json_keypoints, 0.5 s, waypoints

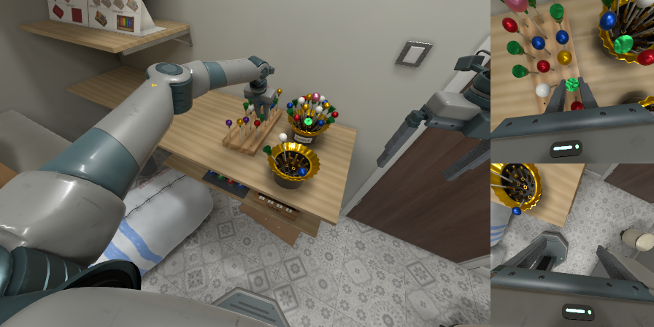R 504 -282 326, 0 0 -100, 0 -100 0, 128. L 881 152 142, 31 -8 -95, -26 -97 0, 31. Base. Camera 133 21 644, 64 19 -75, 28 -96 0
{"right": {"points": [503.5, -282.2, 445.7, 503.9, -207.8, 326.0, 503.8, -355.8, 325.5]}, "left": {"points": [843.2, 162.1, 255.5, 874.4, 127.5, 142.0, 887.5, 176.4, 142.0]}, "base": [0.0, 0.0, 0.000]}

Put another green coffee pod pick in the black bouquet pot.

{"right": {"points": [503.5, -282.2, 445.7, 504.0, -207.8, 325.9, 503.9, -355.8, 325.5]}, "left": {"points": [841.7, 161.1, 288.0, 873.1, 126.9, 174.6, 886.0, 174.8, 174.6]}, "base": [0.1, 0.0, 0.000]}
